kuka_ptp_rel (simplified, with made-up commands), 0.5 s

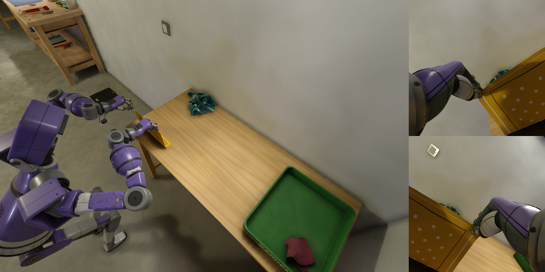R joints 127 49 -75 128 27 -84 76, 603 -122 1001, 61 0 -79, 79 0 61, 0, tips 15 40 125, 21 51 126, 4 48 125, -13 47 122. L joints 132 46 -80 127 28 -84 79, 603 104 1000, 61 0 -79, -79 0 -61, 0, tips 15 -42 125, 21 -53 126, 4 -51 125, -12 -47 121. Torso joints 250. Base. Camera 309 -758 1778, 46 41 -79, 70 -72 3

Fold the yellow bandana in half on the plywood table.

R: PTP_REL {A1 12.85, A2 -9.45, A3 7.11, A4 -22.75, A5 19.50, A6 -1.86, A7 -16.78}
L: PTP_REL {A1 12.29, A2 -8.30, A3 6.83, A4 -22.74, A5 20.29, A6 0.43, A7 -16.80}
SET_torso({t1 -1.1})
